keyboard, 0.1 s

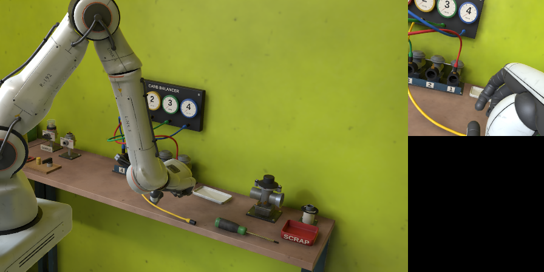R -73 645 1336, -11 85 51, 61 -35 71, 11, tips 24 44 154, 25 90 157, 9 61 105, -14 57 94, -30 55 84. Base. Camera 724, 2 32 95, 100 -7 0

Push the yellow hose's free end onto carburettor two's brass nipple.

> d12 f4 s6 k4 l2
